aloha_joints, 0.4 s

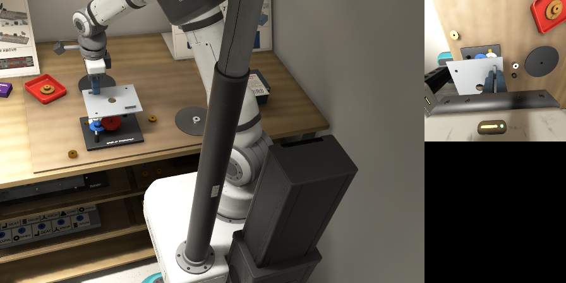R joints -32 27 106 0 47 -58, 493 273 145, 0 0 -100, 100 0 0, 5. Torso joints 480. Base. Camera -541 403 981, 63 -33 -70, -34 -93 13
[-0.565, 0.466, 1.849, -0.005, 0.826, -1.007, 0.05, 0.480, 0.000, 0.000, 0.000]

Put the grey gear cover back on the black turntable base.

[-0.578, 0.482, 1.861, 0.000, 0.798, -0.998, 0.00, 0.480, 0.000, 0.000, 0.000]
